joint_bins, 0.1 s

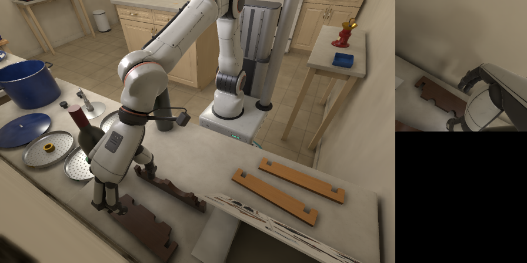R joints -1 11 93 -17 47 -4, 706 25 126, -1 1 -100, 100 -7 -1, 86, tips 22 13 177, 33 120 178, 9 120 178, -14 57 94, -31 55 84. Torso joints 377. Base. Camera 827 308 595, -58 -38 -72, -52 85 -3

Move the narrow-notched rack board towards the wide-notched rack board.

127 138 123 128 122 132 161 128 128 128 128 128 128 128 128 128 128 128 128 128 128 128 128 128 128 128
